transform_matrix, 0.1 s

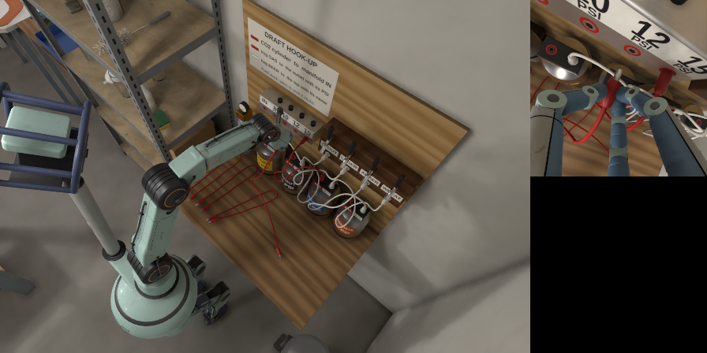R 616 -55 385, 55 0 -84, -2 -100 -1, 6, tips 0 -23 145, 6 1 148, -3 2 147. Base. Camera 4 -505 1444, 36 33 -87, 68 -74 0
matrix: 0.835 -0.024 0.549 0.616 -0.027 -1.000 -0.003 -0.055 0.549 -0.012 -0.835 0.385; gripper: 0.006; thumb: 0.000 -0.023 0.145; index: 0.006 0.001 0.148; middle: -0.003 0.002 0.147
base: 0.000 0.000 0.000

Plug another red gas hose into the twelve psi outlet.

matrix: 0.835 -0.024 0.549 0.616 -0.027 -1.000 -0.003 -0.055 0.549 -0.012 -0.836 0.385; gripper: 0.027; thumb: 0.000 -0.003 0.135; index: -0.027 -0.015 0.120; middle: 0.026 -0.015 0.121
